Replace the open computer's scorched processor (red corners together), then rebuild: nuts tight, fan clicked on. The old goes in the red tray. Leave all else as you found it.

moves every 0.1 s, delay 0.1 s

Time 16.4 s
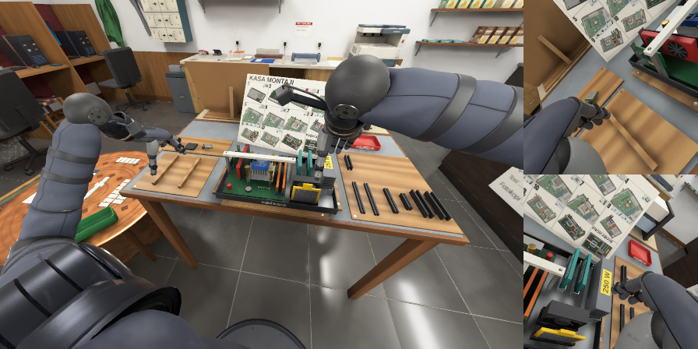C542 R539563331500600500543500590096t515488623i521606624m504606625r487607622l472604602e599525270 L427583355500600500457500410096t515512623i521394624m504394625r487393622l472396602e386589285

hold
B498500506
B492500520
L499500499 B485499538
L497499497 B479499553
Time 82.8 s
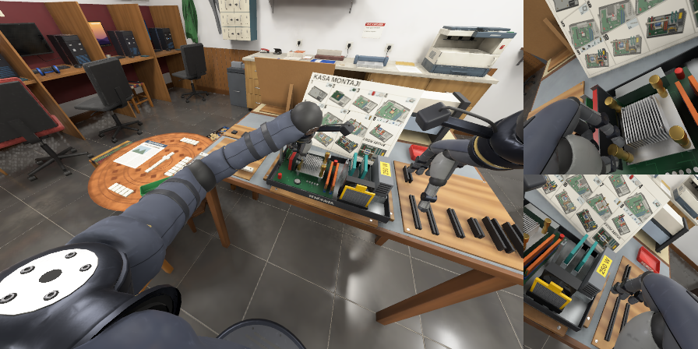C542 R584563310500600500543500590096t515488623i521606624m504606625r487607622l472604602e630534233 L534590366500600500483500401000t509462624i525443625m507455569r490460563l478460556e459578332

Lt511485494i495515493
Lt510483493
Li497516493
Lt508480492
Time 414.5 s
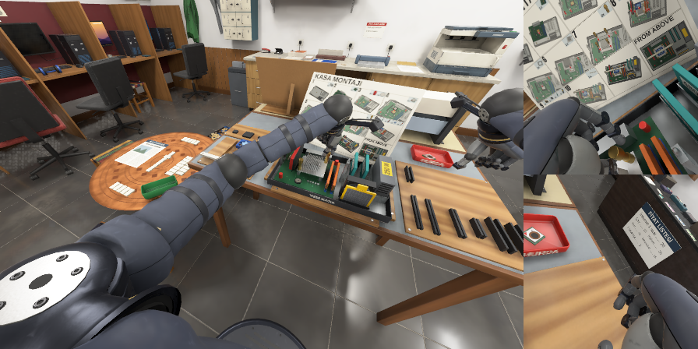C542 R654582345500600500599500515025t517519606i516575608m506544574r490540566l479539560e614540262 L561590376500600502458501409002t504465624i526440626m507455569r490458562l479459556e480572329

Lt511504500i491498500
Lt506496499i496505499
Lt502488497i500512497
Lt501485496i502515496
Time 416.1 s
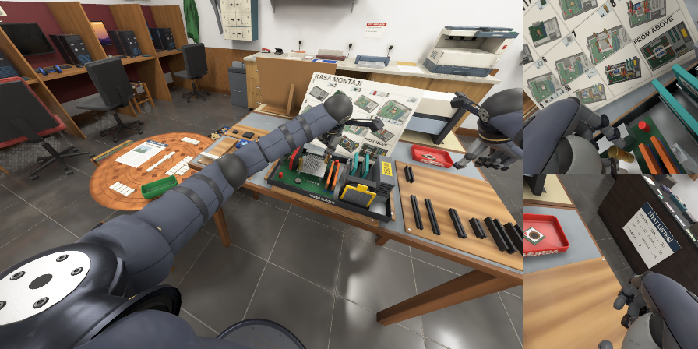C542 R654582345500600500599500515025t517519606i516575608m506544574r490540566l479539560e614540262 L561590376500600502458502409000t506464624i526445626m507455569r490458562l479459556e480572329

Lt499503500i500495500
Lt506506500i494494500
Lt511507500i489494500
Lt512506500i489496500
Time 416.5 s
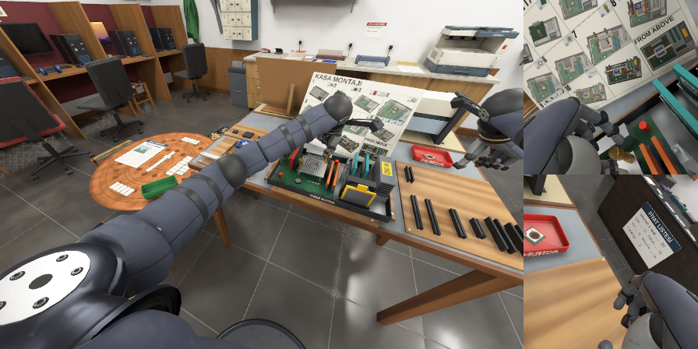C542 R654582345500600500599500515025t517519606i516575608m506544574r490540566l479539560e614540262 L561590376500600502458502409004t507466624i524439626m507455569r490458562l479459556e480572329

Lt508500499i494502499
Lt504491498i499510498
Lt502485497i502515497
Lt498486497i502515497
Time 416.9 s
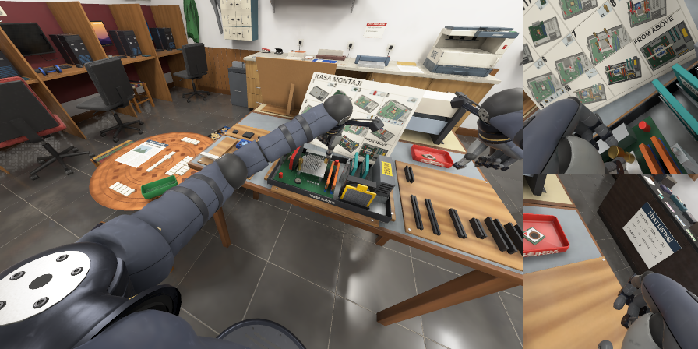C542 R654582345500600500599500515025t517519606i516575608m506544574r490540566l479539560e614540262 L561590376500600502458502409004t516467624i516440625m507455569r490458562l479459556e480572329

Li502514496
hold
Lt498486496i503514495
Lt498485496i504514495
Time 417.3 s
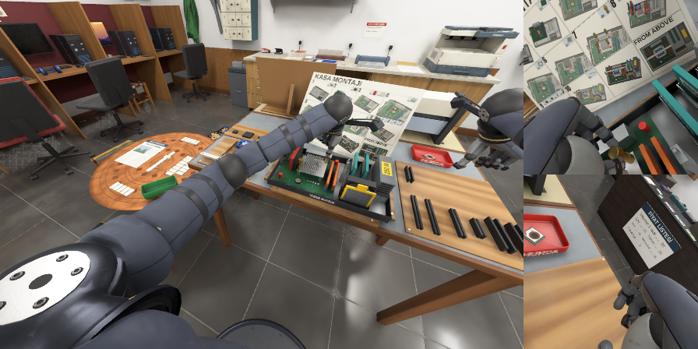C542 R654582345500600500599500515025t517519606i516575608m506544574r490540566l479539560e614540262 L561589376500600502458502409003t515466624i516441626m507455569r490458562l479459556e480572329

hold
Lt499484496i503515495
Lt501484496
Li500515495
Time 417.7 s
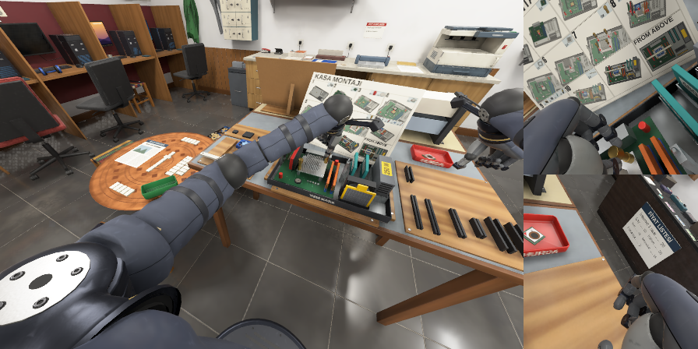C542 R654582345500600500599500515025t517519606i516575608m506544574r490540566l479539560e614540262 L561589376500600502458502409001t510465624i522443626m507455569r490458562l479459556e480572330

Lt505488498i499511496
Lt502493499i500507498
Lt497499500i503500500
Lt495501500i504497500
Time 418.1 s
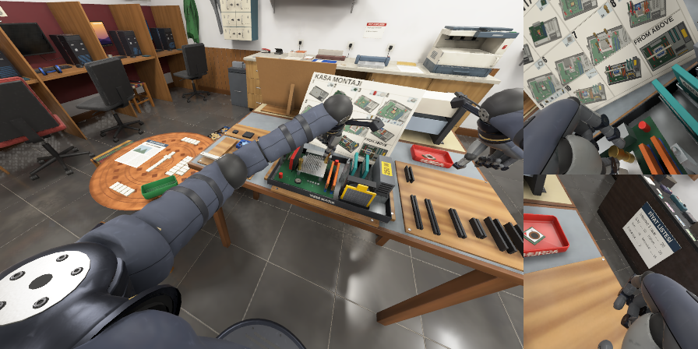C542 R654582345500600500599500515025t517519606i516575608m506544574r490540566l479539560e614540262 L561589376500600502458502409000t507464625i526445626m507455569r490458562l479459556e480572330

Lt497503500i501495500
Lt503506500i496493500
Lt509507500i491494500
Lt511507500i489496500
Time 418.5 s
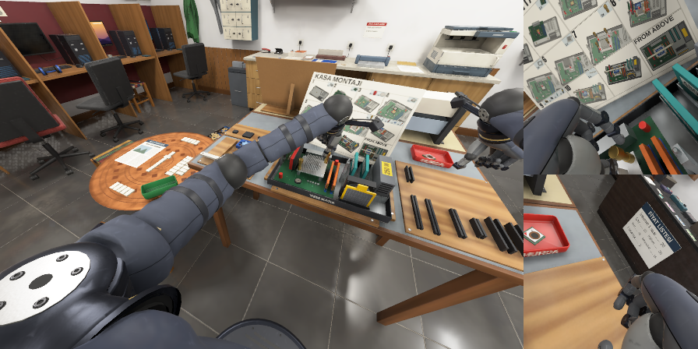C542 R654582345500600500599500515025t517519606i516575608m506544574r490540566l479539560e614540262 L561590376500600502458501409003t506465624i525439626m507455569r490458562l479459556e480572329

Lt499499500i501500500
Lt501500500i497499500m499501504r500500502l500501501
Lt502501500i497499500m499501505l500500502
Ll500500502
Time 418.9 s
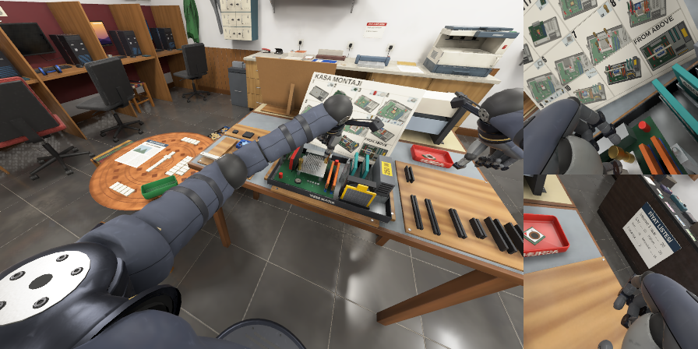C542 R654582345500600500599500515025t517519606i516575608m506544574r490540566l479539560e614540262 L561590376500600502458501409007t510468625i520437626m507456571r490458563l479460556e480572329

Lt503497500i497502500r500502503l500501503
Lt501494500i499506500
Li500507500r500501502
Lt500499500i501507500
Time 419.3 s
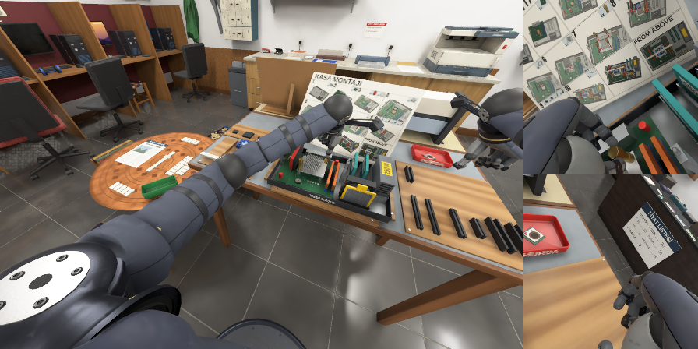C542 R654582345500600500599500515025t517519606i516575608m506544574r490540566l479539560e614540262 L561590376500600502458501409005t515467625i515439626m506456574r490460566l478461559e480572329

Lt501496498i501505498
Lt501491497i502509496m500500498r500500498l501500499
Lt501486496i502512495m500500497r500500497l501500497
Lt501486496i502512496
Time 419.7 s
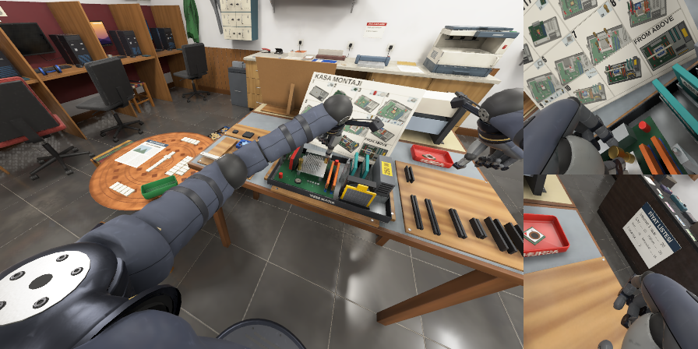C542 R654582345500600500599500515025t517519606i516575608m506544574r490540566l479539560e614540262 L561590376500600502458501409004t515467624i516441626m506456573r490460565l479461559e480572329

Lm500500497r500500497
Lm500500497r500500497l501499497
L500500500t501488496m500500497
Lm500500497r500500497
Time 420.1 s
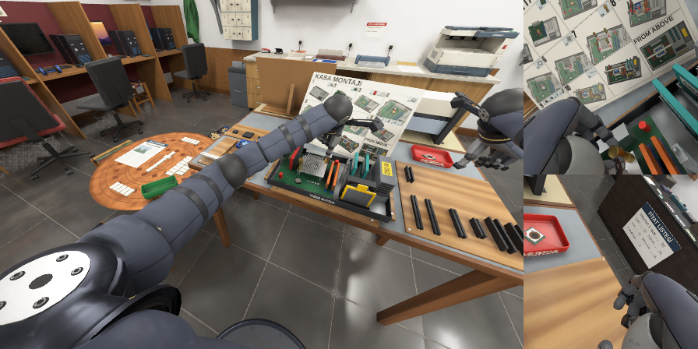C542 R654582345500600500599500515025t517519606i516575608m506544574r490540566l479539560e614540262 L561590376500600502458501409003t515466624i516441626m506456569r490460561l479460555e480572329

Lm500500497r500500497l500500498
hold
Lm500500497r500499497l500500498
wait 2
Lm500499498r499499499l500499499
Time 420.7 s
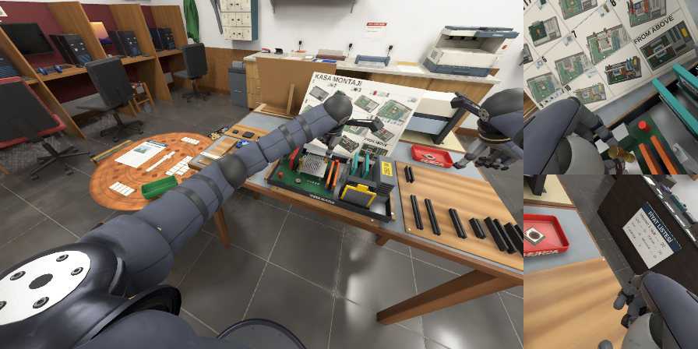C542 R654582345500600500599500515025t517519606i516575608m506544574r490540566l479539560e614540262 L561590376500600502458502409003t515466624i516441626m506456565r490459557l479460552e480572329

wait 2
Lt501491497i501509497m500500501r500500501l500501501
Lt500502500i500498500m500501503r500501502l500501502
Lt500505500i500495500r500501503
Lm500500503l501500502
Lt501503500m500500502r500500502l501500502
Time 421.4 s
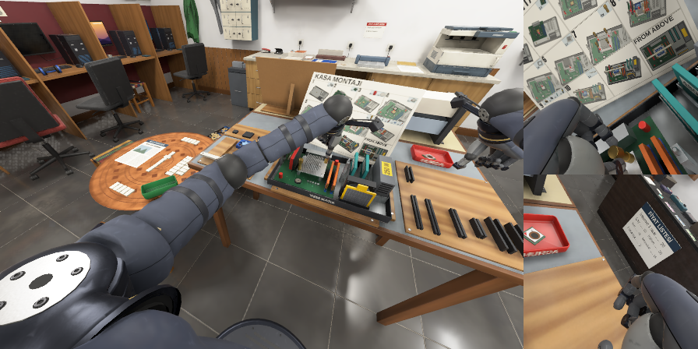C542 R654582345500600500599500515025t517519606i516575608m506544574r490540566l479539560e614540262 L561590376500600502458502409008t515469624i516438626m506455566r490460559l478460553e480572329

Li499499500m500500502r500500502
Lm500500502l500500502
Lt501496499i500504499r500500502
Lt501489498i501511498m500500502
Lt501484497i502516497
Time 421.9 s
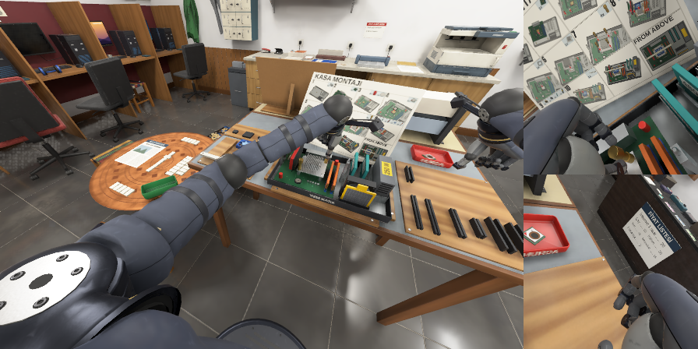C542 R654582345500600500599500515025t517519606i516575608m506544574r490540566l479539560e614540262 L561590376500600502458502409008t516470624i516438625m506455568r490460562l478460556e480572329

Lt498486497i502515497
hold
Lt497486496i503514495l501501501
hold
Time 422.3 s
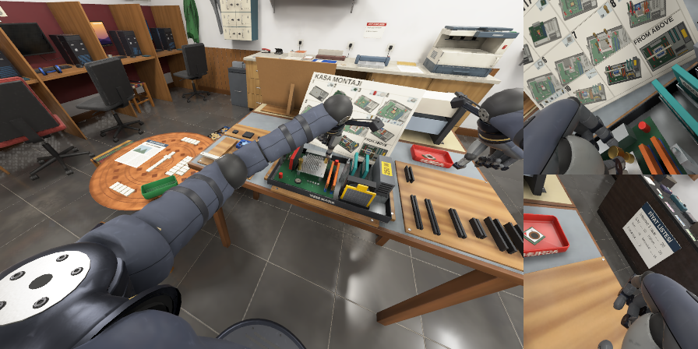C542 R654582345500600500599500515025t517519606i516575608m506544574r490540566l479539560e614540262 L561590376500600502458502409003t515466624i516441626m506455570r490460562l478460556e480572329

Lt498485496i504514495
Lt499484496m500500501r500500501
Li503515495
Lt501484496
